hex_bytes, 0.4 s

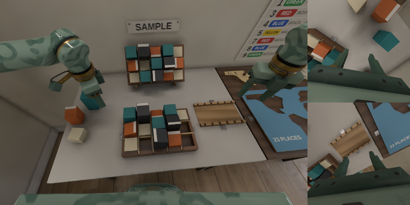R 354 348 274, 0 100 0, 96 0 -26, 62. L -214 388 292, 1 100 0, -51 0 86, 61. Base. Camera 528, 0 82 57, 100 0 0

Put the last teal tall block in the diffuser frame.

8008008008008008006FAA27BCA88A805800C86719800800800
